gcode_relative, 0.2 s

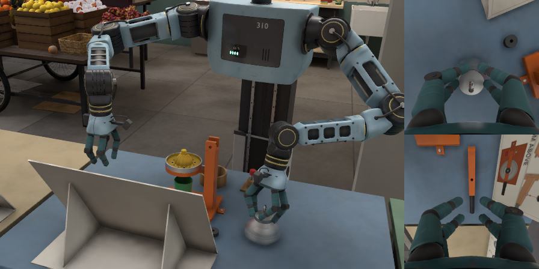R 504 -269 171, 0 0 -100, 99 17 0, 28, tips 19 -22 131, 19 22 131, -19 22 131, -19 -22 131. L 413 178 77, 30 -7 -95, -22 -98 0, 11, tips 19 17 128, 19 -10 126, -19 -31 131, -19 30 131. Base. Camera 1340 457 719, -82 -41 -40, -46 89 3

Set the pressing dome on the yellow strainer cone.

T1 G91 G1 X0.0 Y0.0 Z0.0 A0.0 B0.0 C0.0 S28.1
T2 G91 G1 X6.8 Y-13.8 Z36.8 A-1.3 B-0.4 C-3.5 S11.2
